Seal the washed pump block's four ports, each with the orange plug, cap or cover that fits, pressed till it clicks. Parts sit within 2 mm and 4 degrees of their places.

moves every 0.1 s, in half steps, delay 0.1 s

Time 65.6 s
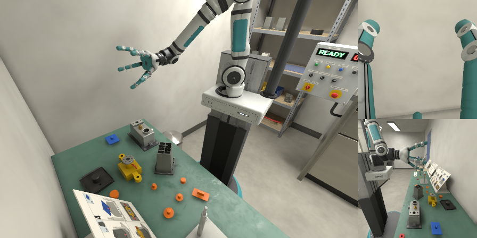C535 R448556426431507428430468564158t500410647i585472647m553573647r447573647l415472647e563481460

hold
B498503500
B493510500
B485519500
B479527500
B474533500
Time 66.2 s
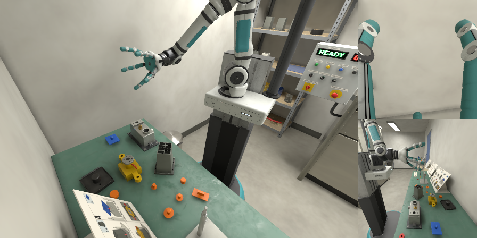C535 R454557426431507428430468564158t500410647i585472647m553573647r447573647l415472647e568481460

B471537500
B470539500
B472538500
B475533500
R498500499 B479527500
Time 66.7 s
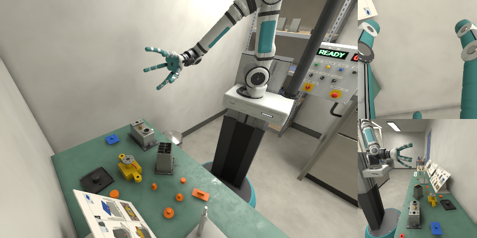C535 R481556426431507428430468564158t500410647i585472647m553573647r447573647l415472647e593481460

B485519499
B492510499
hold
hold
hold
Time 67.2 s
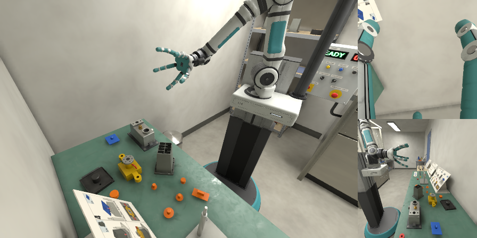C535 R489556427431507428430468564158t500410647i585472647m553573647r447573647l415472647e604481460

hold
hold
hold
hold
R500500500
R505508493t500504500i496501500m498497500r502497500l504501500
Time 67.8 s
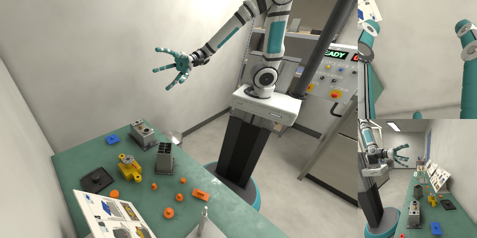C535 R489556427431507428430468564158t500410647i585472647m553573647r447573647l415472647e604481460

R509516486t500507500i493502500m496494500r504494500l507502500
R512524483503498499500t500510500i491503500m494492500r506492500l509503500
R514528479503496497500t500510500i491503500m494492500r506492500l509503500
R517534476504494495500t500509500i490503500m494492500r506492500l510503500
R519538471505490493500t500506500i490504500m494491500r506491500l510504500
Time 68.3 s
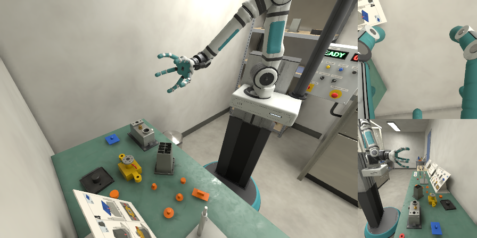C535 R491560424431508428429468563146t500419647i577475647m548565647r452565647l423475647e602481460

R520540469510486491500t500505500i490504500m494491500r506491500l510504500
R520544467512484489500t500505500i490503500m494491500r506491500l510503500
R523544466515482488500t500506500i490503500m493491500r507491500l510503500
R521544465517478487500t500507500i489503500m493491500r507491500l511503500
R521544465520476486500t500508500i489504500m493491500r507491500l511503500
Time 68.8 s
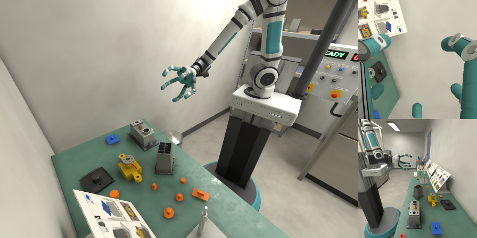C535 R497573414443521421419469550115t500431647i561480647m537551647r463551647l439480647e598482460

R520544467524474485500t500509500i489504500m493491500r507491500l511504500
R520542467526472486500t500509500i489504500m493491500r507491500l511504500
R520542467526472486500t500509500i489503500m493491500r507491500l511504500
R520544467527472488500t500509500i489503500m493490500r507490500l511504500
R519542464529470491500t500510500i489503500m493490500r507490500l511504500
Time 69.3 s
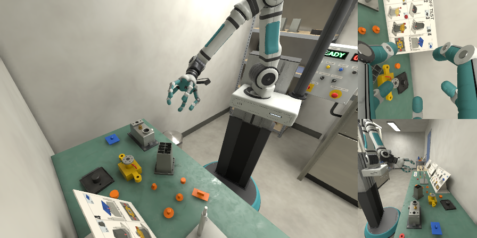C535 R503586404467545417406472522084t500444647i545486647m527538647r473538647l455486647e593483458

R519544464528472493500t500510500i489504500m493490500r507490500l511504500
R521544465529472495500t500511499i489504499m493491499r507491499l511503499
R523544464530472498500t500511499i494502499m496495499r504495499l506502499
R522544463530472500500t500511500i495502500m497496500r503496500l505501500
R522544463527470501500t500511500m499498500r501498500l503501500
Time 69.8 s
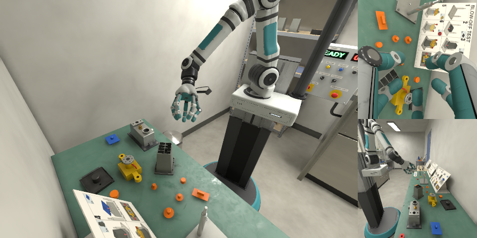C535 R509599394491568427404476489051t500460646i529490647m518525647r482525647l471491647e586485453

R522544463527470503500t500502499i495502498m497495498r503495498l505502498
R524546462527472507500t500510495i482505492m490485492r510485492l517506492
R524546462526472509500t500502500i500499500m501500500r499500500l500500501
R523546464524470511500t500502500i498501500m499499500r501499500l502500500
R523546464524470511500t500508498i492503496m495493496r505493496l509502496
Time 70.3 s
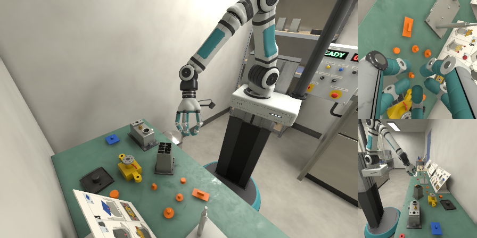C535 R515611385504583445411478460029t500472644i519494643m512515643r488515643l481494643e580488445

R525546464521470512500t500499501i505499502m503505502r497505502l495498501
R525546464518470515500t500499502l493498503
R525546464517470517500
R525546464515470518500
R523546464513472517500
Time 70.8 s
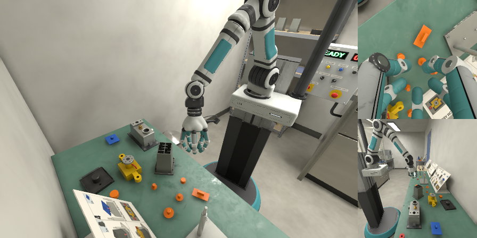C535 R521625375507593464429480433036t500472646i524493646m515520646r485520646l476492646e576493434

R523548466511474517500
R525548466508476513500
R524548468505480510500
R521548469503484510500
R519546471503486510500
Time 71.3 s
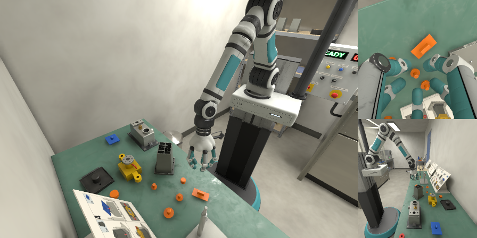C535 R528640365500597476453479414040t500472647i526492647m516523646r484523646l474492647e574499422

R515542476502490507500
R514540479
R509534486499498502500
R506528489
R503522492500498500500
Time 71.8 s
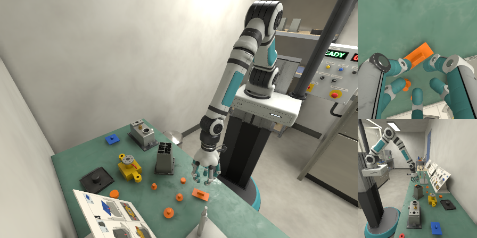C535 R532652358497597478461479411040t500472647i526492647m516523646r484523646l474492647e572506413

R501518496
R500508500
hold
hold
hold
hold
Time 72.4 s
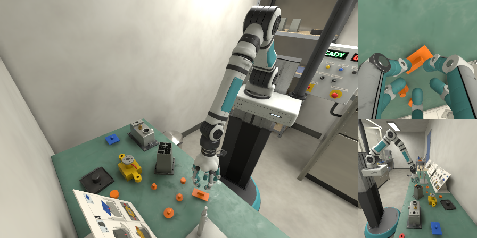C535 R532656356497598478462479410040t500472647i526492647m516523646r484523646l474492647e570508411

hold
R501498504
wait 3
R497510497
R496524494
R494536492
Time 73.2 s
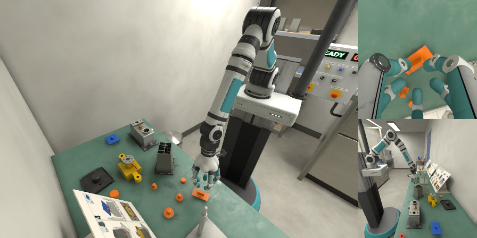C535 R532658356497598478462479410040t500472647i526492647m516523646r484523646l474492647e570509410

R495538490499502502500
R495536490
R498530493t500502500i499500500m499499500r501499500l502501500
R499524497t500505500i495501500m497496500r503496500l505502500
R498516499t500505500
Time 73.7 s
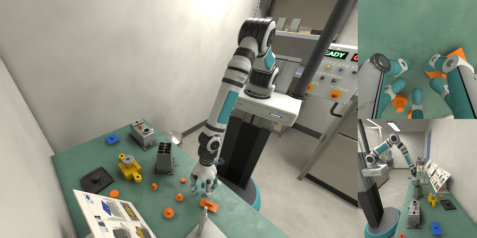C535 R531667353497597478461478410039t500473647i526492647m516522646r484522646l475492647e566517405

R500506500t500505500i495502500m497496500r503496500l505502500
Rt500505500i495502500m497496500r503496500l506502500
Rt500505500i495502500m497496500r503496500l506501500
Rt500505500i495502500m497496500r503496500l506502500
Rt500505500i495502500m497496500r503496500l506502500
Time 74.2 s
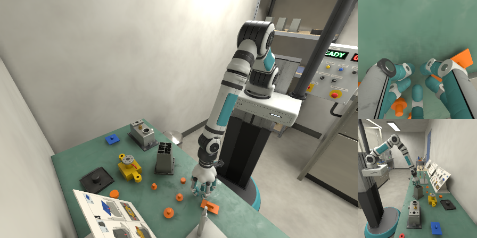C535 R531669353496597478461478411023t500481647i518494647m512516647r488516647l483494647e566519404

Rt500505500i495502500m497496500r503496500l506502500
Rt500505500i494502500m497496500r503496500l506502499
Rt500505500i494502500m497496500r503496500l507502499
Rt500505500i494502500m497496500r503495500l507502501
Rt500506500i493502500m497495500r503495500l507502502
